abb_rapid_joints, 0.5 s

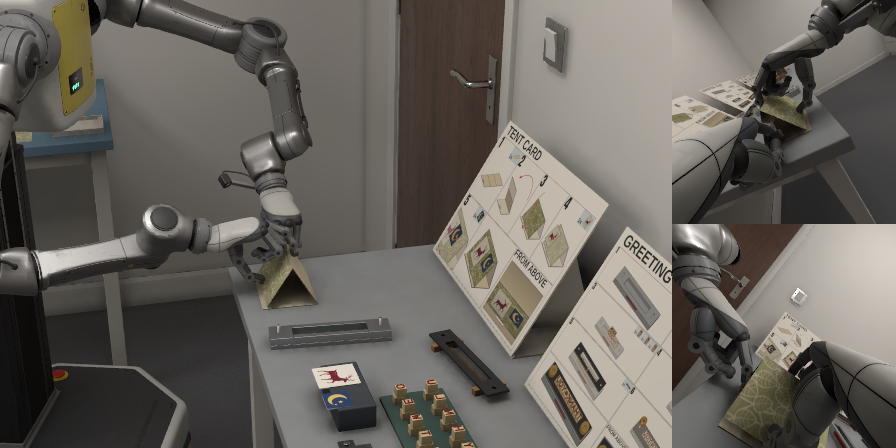R joints -7 42 -28 116 -21 -24 57, 554 -269 47, 58 16 -80, 77 21 60, 42, tips 12 11 130, 16 91 132, 7 47 80, -11 43 71. L joints 68 24 -88 84 -134 23 -143, 542 -154 -8, 6 -24 -97, -49 84 -24, 0, tips 27 -85 102, 31 -118 131, 5 -44 71, -11 -41 63. Torso joints 722. Base. Camera 832 -2085 969, -8 91 -42, 100 9 -1
T_ROB_R: MoveAbsJ [-6.9,41.9,-27.6,116.3,-21.0,-24.1,56.7], vmax, fine, tool0;
T_ROB_R: g_MoveTo 41.6;
T_ROB_R: Set_thumb [12.5,11.0,129.8];
T_ROB_R: Set_index [16.4,90.6,131.6];
T_ROB_R: Set_middle [6.6,47.0,80.2];
T_ROB_R: Set_ring [-10.7,43.0,71.2];
T_ROB_L: MoveAbsJ [67.9,24.0,-87.6,83.9,-133.9,22.6,-143.2], vmax, fine, tool0;
T_ROB_L: g_MoveTo 0.0;
T_ROB_L: Set_thumb [27.3,-85.5,101.5];
T_ROB_L: Set_index [31.2,-117.8,131.2];
T_ROB_L: Set_middle [5.4,-43.5,70.5];
T_ROB_L: Set_ring [-10.6,-40.8,62.9];
Set_torso [721.5];
Set_base [0.0,0.0,0.0];

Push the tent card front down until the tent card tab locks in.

T_ROB_R: MoveAbsJ [-7.4,39.5,-26.4,114.1,-22.7,-21.3,56.2], vmax, fine, tool0;
T_ROB_R: g_MoveTo 41.4;
T_ROB_R: Set_thumb [12.4,11.2,130.5];
T_ROB_R: Set_index [16.5,90.3,131.6];
T_ROB_R: Set_middle [6.6,47.0,80.3];
T_ROB_R: Set_ring [-10.8,43.0,71.2];
T_ROB_L: MoveAbsJ [68.9,23.2,-89.1,82.7,-132.1,23.1,-143.7], vmax, fine, tool0;
T_ROB_L: Set_thumb [27.3,-85.3,101.9];
T_ROB_L: Set_index [29.9,-106.1,134.4];
T_ROB_L: Set_middle [5.6,-43.2,69.9];
T_ROB_L: Set_ring [-10.6,-40.9,62.9];
Set_base [-0.1,-0.1,0.0];
